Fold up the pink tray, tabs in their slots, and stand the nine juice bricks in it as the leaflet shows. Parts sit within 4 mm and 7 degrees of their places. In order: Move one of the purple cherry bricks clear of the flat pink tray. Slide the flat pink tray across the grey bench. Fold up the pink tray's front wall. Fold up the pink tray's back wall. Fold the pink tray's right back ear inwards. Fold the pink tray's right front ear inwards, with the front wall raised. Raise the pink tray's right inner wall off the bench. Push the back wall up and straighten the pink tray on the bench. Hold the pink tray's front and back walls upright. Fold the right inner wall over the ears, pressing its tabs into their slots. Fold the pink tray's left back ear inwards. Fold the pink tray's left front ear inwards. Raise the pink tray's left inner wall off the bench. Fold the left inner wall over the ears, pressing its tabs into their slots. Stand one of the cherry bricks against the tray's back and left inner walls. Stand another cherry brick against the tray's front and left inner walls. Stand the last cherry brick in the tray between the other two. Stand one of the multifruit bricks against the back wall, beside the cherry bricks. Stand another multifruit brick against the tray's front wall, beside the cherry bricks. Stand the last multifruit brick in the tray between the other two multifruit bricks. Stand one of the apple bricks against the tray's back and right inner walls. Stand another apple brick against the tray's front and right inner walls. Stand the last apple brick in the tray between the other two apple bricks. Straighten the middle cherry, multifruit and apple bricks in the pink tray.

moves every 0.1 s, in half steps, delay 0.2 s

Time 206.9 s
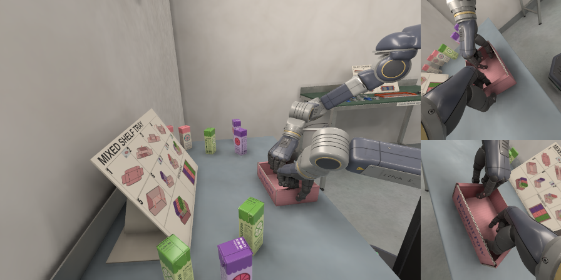C522 R558599402499600499424499435019t514522624i515569625m507543574r490540566l479539560e619563484 L556596370499600502510502401001t515462620i516437624m507455565r490457556l478458551e622560308

Ri499502500 L502494502498500498500t500497499m500501503
Rt501503501 Lm500501501
Lm500500495
Ri500501500 Lm500500493
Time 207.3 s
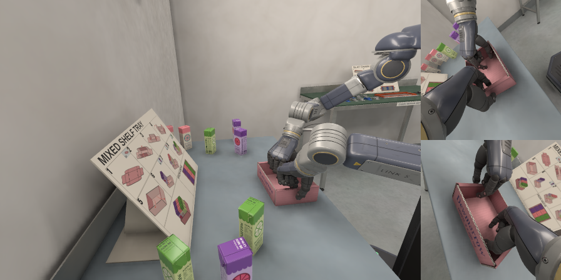C522 R557599402499600499424499435019t514523624i515569625m507543574r490540566l479539560e619563484 L556595370500600499510499401000t515461620i516437624m507455570r490457556l478458551e621558308

Rt501502500i501500500 Lt501496498m500500494
L502500502i500501500m500500498
Rt501502499 L502502500t501512502i499492501m500501503r500501502l500500502
L502504500t501518504i499490502m500501507r500502506l500501504
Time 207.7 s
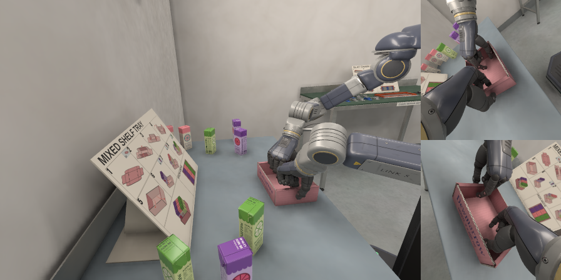C522 R557599402499600500424499435019t514524625i515570625m507543574r490540566l479539560e619563484 L556595370500600499510499401000t515461620i516437624m507455564r490457556l478458551e621558308

Lt500520504i499490501m500501507r500501504l501502506
Rt502502500 L502500500t500511502m499500506r500501507l500501504
L502496502498500500500t499504501i500497500m499500505
L500494502496500500500r500501504l500500502
